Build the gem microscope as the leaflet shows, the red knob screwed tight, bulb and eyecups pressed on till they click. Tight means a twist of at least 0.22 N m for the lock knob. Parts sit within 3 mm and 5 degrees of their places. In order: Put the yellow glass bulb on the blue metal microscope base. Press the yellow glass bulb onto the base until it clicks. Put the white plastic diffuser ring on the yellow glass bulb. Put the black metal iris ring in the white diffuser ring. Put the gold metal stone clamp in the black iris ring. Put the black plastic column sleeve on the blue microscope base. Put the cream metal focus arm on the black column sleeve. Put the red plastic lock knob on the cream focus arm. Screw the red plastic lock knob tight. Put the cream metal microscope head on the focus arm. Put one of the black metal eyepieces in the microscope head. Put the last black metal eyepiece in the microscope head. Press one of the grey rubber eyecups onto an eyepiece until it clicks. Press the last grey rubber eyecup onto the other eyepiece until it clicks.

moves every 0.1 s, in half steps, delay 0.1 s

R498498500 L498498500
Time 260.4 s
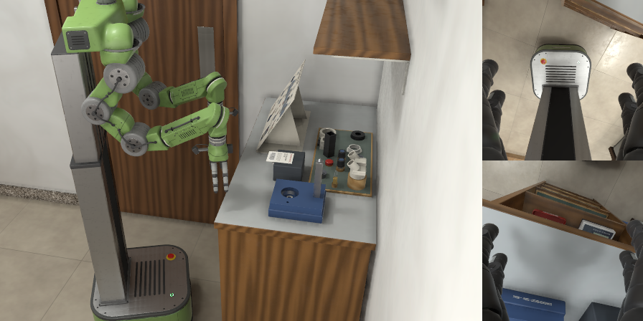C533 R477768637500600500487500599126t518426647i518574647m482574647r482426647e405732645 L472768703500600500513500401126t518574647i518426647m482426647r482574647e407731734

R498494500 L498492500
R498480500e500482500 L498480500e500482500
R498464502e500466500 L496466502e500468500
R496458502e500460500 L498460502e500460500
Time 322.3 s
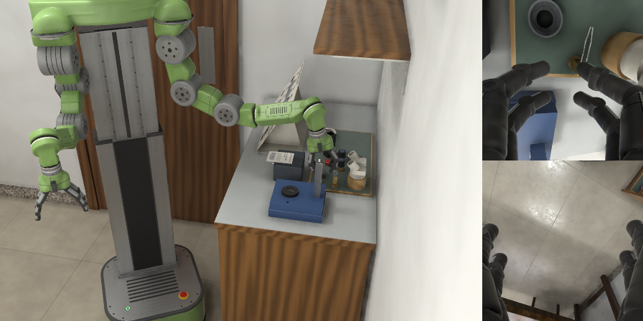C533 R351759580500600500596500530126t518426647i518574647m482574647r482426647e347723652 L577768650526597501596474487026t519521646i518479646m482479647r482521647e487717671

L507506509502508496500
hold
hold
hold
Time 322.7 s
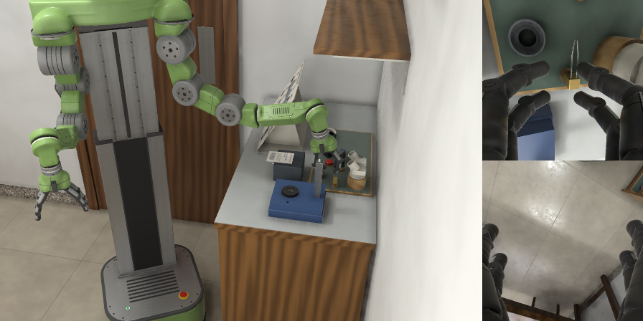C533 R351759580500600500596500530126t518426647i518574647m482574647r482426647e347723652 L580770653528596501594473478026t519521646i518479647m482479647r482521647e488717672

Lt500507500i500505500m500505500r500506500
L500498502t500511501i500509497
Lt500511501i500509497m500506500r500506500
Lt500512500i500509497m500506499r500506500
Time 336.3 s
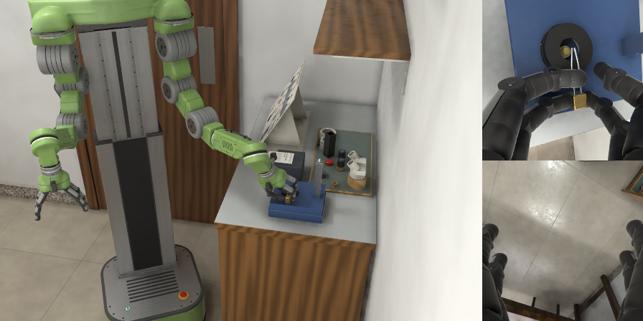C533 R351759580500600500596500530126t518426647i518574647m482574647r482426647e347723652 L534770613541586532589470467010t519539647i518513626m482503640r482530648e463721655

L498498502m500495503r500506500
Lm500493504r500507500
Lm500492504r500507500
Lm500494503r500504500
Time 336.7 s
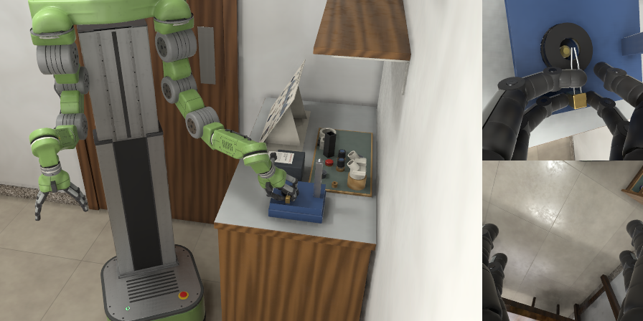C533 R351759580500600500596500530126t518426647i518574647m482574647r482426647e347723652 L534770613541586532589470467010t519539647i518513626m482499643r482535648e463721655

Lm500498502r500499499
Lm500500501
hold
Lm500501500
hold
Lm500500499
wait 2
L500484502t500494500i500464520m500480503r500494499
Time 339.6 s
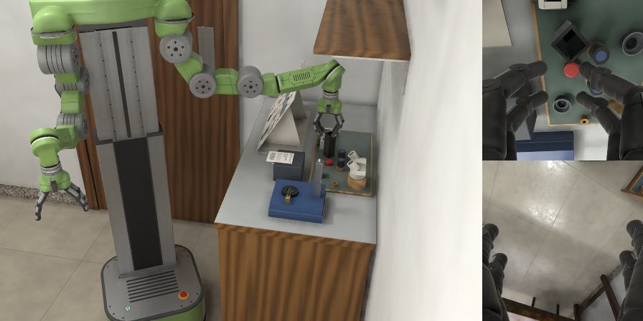C533 R351759580500600500596500530126t518426647i518574647m482574647r482426647e347723652 L585754698500600500596500472031t519524647i518477647m482476646r482524647e509694692

L512502523
L505500509
L500498502
L496500500500500500500
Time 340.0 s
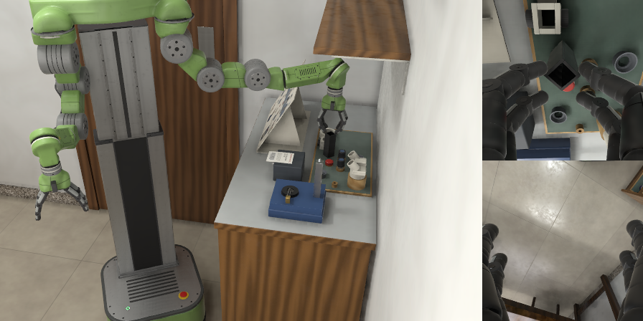C533 R351759580500600500596500530126t518426647i518574647m482574647r482426647e347723652 L588755703500600499596500472031t519524647i518477647m482476646r482524647e511692693

hold
L498498502
L498500502
L498512500
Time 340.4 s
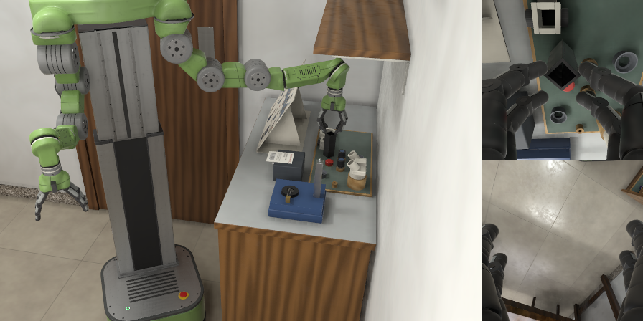C533 R351759580500600500596500530126t518426647i518574647m482574647r482426647e347723652 L588755703500600499596500472031t519524647i518477647m482476646r482524647e511692693

L496526500502498500500
L496536500
L498542500
L498534500500500498500
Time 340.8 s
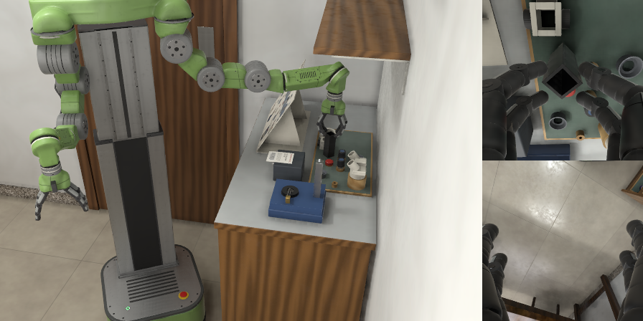C533 R351759580500600500596500530126t518426647i518574647m482574647r482426647e347723652 L588760703499600500596501472031t519524647i518477647m482476646r482524647e511694693

L498520502
L496508502
hold
hold
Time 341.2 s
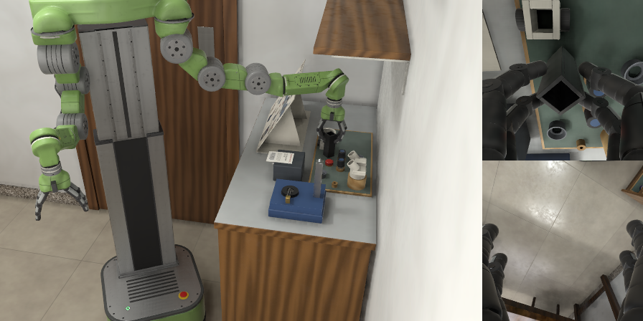C533 R351759580500600500596500530126t518426647i518574647m482574647r482426647e347723652 L588766703500600500596500472031t519524647i518477647m482476646r482524647e511696693

hold
Lt500497500i500503500m500502500r500497500
Lt500491500i500508500m500508500r500492500
Lt500497499i500504499m500504499r500496499
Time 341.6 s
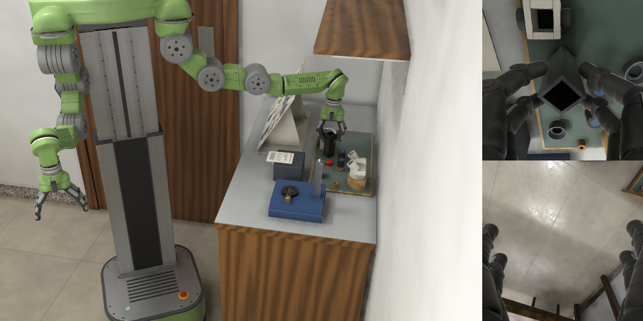C533 R351759580500600500596500530126t518426647i518574647m482574647r482426647e347723652 L588766703500600500596500472029t519522647i518478647m482477646r482523647e511696693

Lt500486495i500520493m500520493r500480493
Lt500496500i500503500m500503500r500497500
Lt500498501i500502501m500502501r500498501
Lt500495498i500509497m500509497r500490497
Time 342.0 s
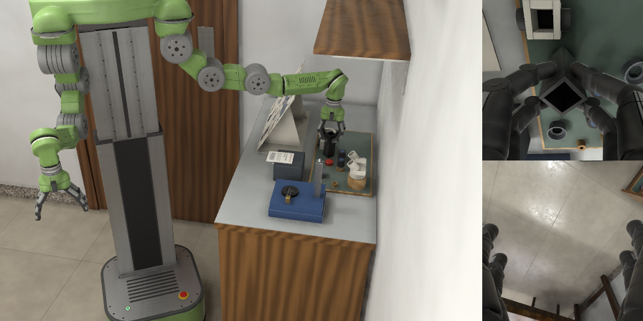C533 R351759580500600500596500530126t518426647i518574647m482574647r482426647e347723652 L588766703500600500596500472012t519514646i518486645m482486645r482514645e511696693

Lt500482490i500528484m500527485r500473485
Lt500475485i500537476m500536477r500464476
Lt499478488i500532480m500532481r500468480
Lt499479488i500533480m500532481r500468480
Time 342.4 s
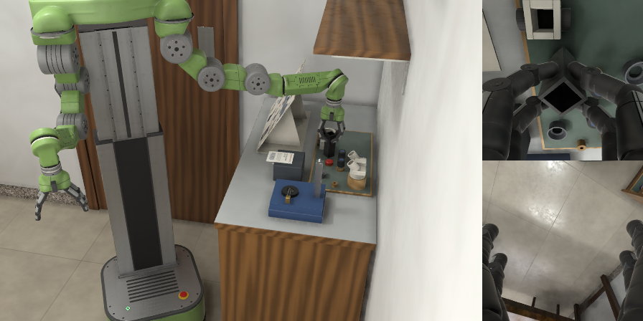C533 R351759580500600500596500530126t518426647i518574647m482574647r482426647e347723652 L588766703500600500596500472007t519511644i518488644m482489644r482512644e511696693

Lt499478487i500534478m500533479r500466478
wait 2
Li500535477m500534478r500465477
L498490500
L496478498500498500500i500536477
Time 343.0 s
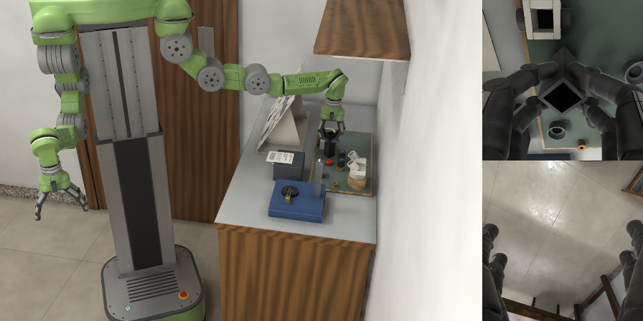C533 R351759580500600500596500530126t518426647i518574647m482574647r482426647e347723652 L588766703500600500596500472007t519511644i518488644m482489644r482512644e511696693

L489458487500494500500
L479438466500490500500
L469430445500484500500
L465426430500478500500
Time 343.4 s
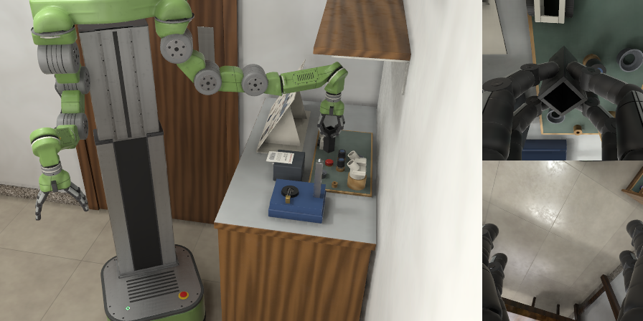C533 R351759580500600500596500530126t518426647i518574647m482574647r482426647e347723652 L585756697501600501598499478007t519511644i518488644m482489644r482512644e509696691

L464430420500476502500
L464434416498474502500
L464438412498470502500
L465442410500468502500
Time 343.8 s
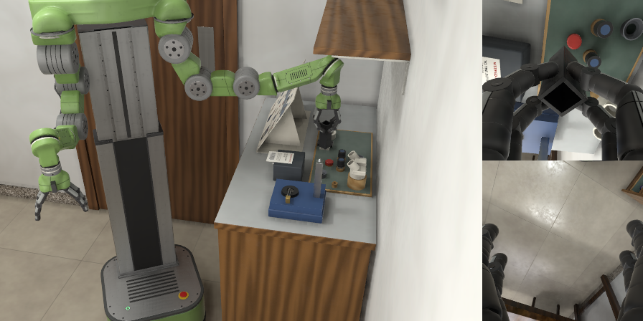C533 R351759580500600500596500530126t518426647i518574647m482574647r482426647e347723652 L578741680501600500600499497007t519511644i518488644m482489644r482512644e502696683

L465442408500468502500
Re500502500 L467444406498470502500e488460459
L469446403498470502500
L471448403500470502500
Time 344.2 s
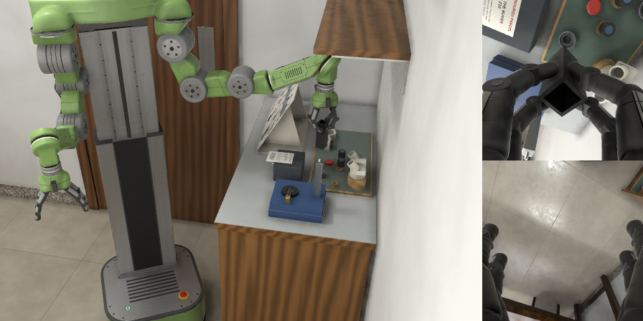C533 R351759580500600500596500530126t518426647i518574647m482574647r482426647e347723652 L571729659501600500598499521007t519511644i518488644m482489644r482512644e498690674

L475448403500470502500
L479448404498472502500
L481452404498476502500
L483452404498478500500
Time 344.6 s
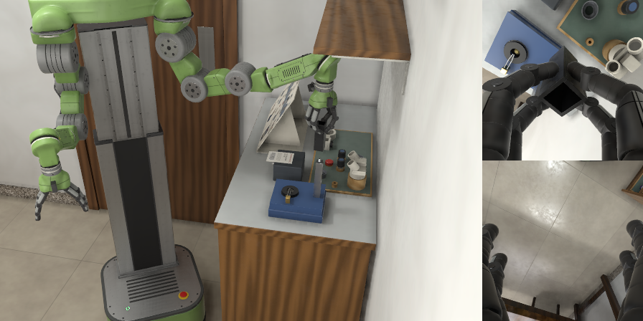C533 R351759580500600500596500530126t518426647i518574647m482574647r482426647e347723652 L566719638500600500591500542007t519511644i518488644m482489644r482512644e498683664

L486458414498482500500
L489470429498488500500
L493484447500492500500
L495496469500494500500
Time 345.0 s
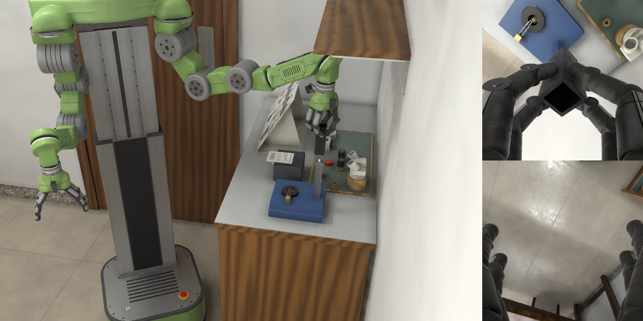C533 R351759580500600500596500530126t518426647i518574647m482574647r482426647e347723652 L564711619500600500585500552007t519511644i518488644m482489644r482512644e500676654

L497502486
hold
L496498502498500498500
hold
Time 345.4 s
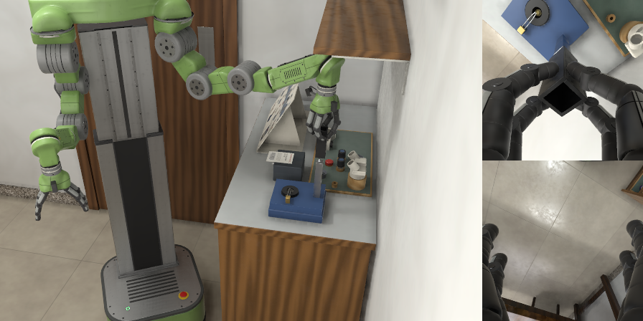C533 R351759580500600500596500530126t518426647i518574647m482574647r482426647e347723652 L564712616500600500584500554007t519511644i518488644m482489644r482512644e501676651

hold
L498506502498500502500
L500516502498500504500
L500518504498500504500
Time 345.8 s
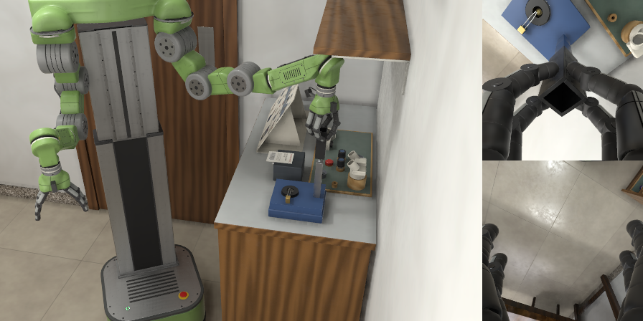C533 R351759580500600500596500530126t518426647i518574647m482574647r482426647e347723652 L564714616499600499584501554007t519511644i518488644m482489644r482512644e501677651

R498498502 L500514504498500504500t498478488i501536476m501534477r501465476e504500502
hold
Li501536476m501534477r501465476
Li501536476m501534477r501465476
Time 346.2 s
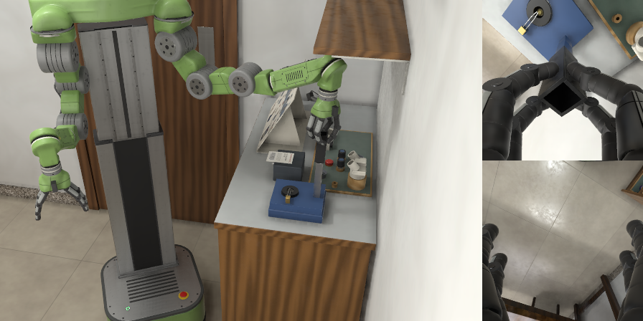C533 R351759580500600500596500530126t518426647i518574647m482574647r482426647e347723652 L564716616496600498584504554007t519511644i518488644m482489644r482512644e502678652

L496498502i501536476m501534477r501465476
Li501535477m501534478r501465477
L498500502502500500500i501535477m501534478r501465477
L498502502i501535477m501534478r501465477
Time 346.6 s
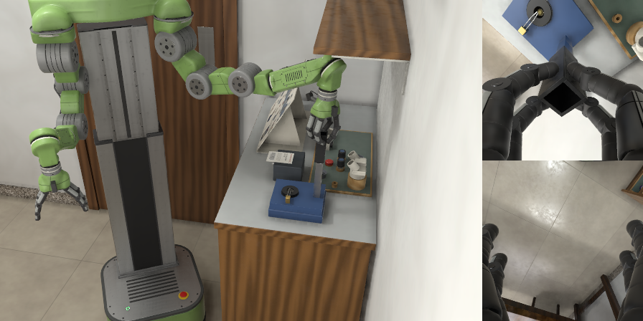C533 R351759580500600500596500530126t518426647i518574647m482574647r482426647e347723652 L564717616497600498584504554007t519511644i518488644m482489644r482512644e502678652

L498504502i501535477m501534478r501465477
L496506502t499479489i501535477m501534478r501465477e498500500
L496508502i501535477m501534478r501465477e496498500
L496508502i501535477m501534478r501465477e498500500
